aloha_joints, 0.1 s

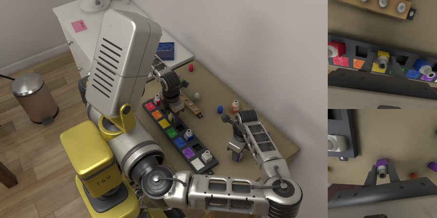R joints 100 48 -107 113 -87 79 -42, 404 -183 38, 0 0 -100, 96 28 0, 29. L joints 86 40 -90 131 86 -90 -90, 307 108 41, 0 0 -100, -2 -100 0, 44. Torso joints 354. Base. Camera -85 -517 962, 32 56 -76, 83 -55 -6
[1.499, 0.692, -1.567, 2.280, 1.500, -1.575, -1.572, 0.40, 1.751, 0.830, -1.860, 1.970, -1.516, 1.380, -0.738, 0.26, 0.354, 0.000, 0.000, 0.000]

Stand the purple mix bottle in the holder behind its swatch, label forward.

[1.542, 0.687, -1.522, 2.271, 1.571, -1.609, -1.512, 0.40, 1.822, 0.820, -1.827, 1.999, -1.443, 1.435, -0.497, 0.22, 0.354, 0.000, 0.000, 0.000]
